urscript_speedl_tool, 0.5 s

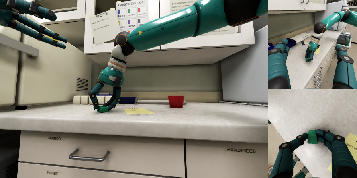R -120 40 341, -39 89 24, 71 12 70, 23, tips 0 -20 145, 12 18 147, -12 22 147. L -209 -169 228, 84 14 52, 51 13 -85, 126, tips 0 75 145, 12 -74 147, -12 -74 147. Camera 65, 0 -7 100, 100 0 0

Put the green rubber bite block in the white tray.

speedl(in_tool([0.017, -0.005, -0.035, 0.00, 0.00, 0.00]), a=5) # right
rq_move(243) # right
set_thumb([0.000, 0.008, -0.003]) # right
set_index([0.000, -0.012, -0.005]) # right
set_middle([0.000, -0.009, -0.002]) # right
speedl(in_tool([0.000, 0.000, 0.000, 0.00, 0.00, 0.00]), a=5) # left
rq_move(0) # left
set_thumb([0.000, 0.000, 0.000]) # left
set_index([0.000, 0.000, 0.000]) # left
set_middle([0.000, 0.000, 0.000]) # left
